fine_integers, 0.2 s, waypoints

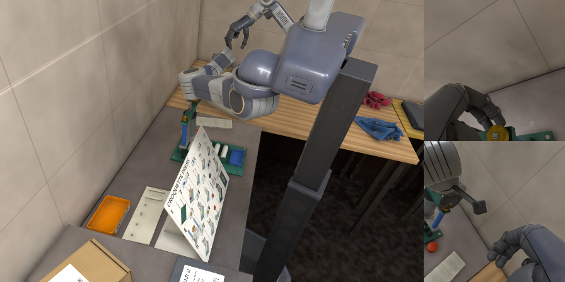R 423 -404 1237, 0 0 -100, 71 71 0, 42, tips 15 18 125, 24 76 125, 7 75 125, -10 41 66, -22 39 59. L 475 -158 1044, 0 -1 -100, -78 -63 1, 18, tips 8 -32 123, 25 -63 125, 6 -66 125, -10 -43 56, -22 -42 51. Base. Camera -120 824 1744, 34 -70 -63, -85 -51 10
42251,-40375,123748,-12044,-28977,-48,4233,1510,1825,12452,2375,7612,12494,673,7503,12491,-974,4059,6593,-2163,3942,5924,47451,-15810,104434,28289,-13488,30,1809,829,-3165,12309,2541,-6329,12460,552,-6618,12495,-992,-4326,5575,-2177,-4160,5098,0,0,0

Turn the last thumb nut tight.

42184,-40303,123785,-12049,-28980,-39,4264,1504,1835,12453,2371,7648,12582,670,7509,12488,-976,4025,6544,-2144,3945,5934,47391,-15503,104462,29248,-11372,-43,353,2300,-6161,11062,2128,-5014,12015,501,-4946,11730,-990,-4277,5575,-2119,-4085,5129,-4,8,3
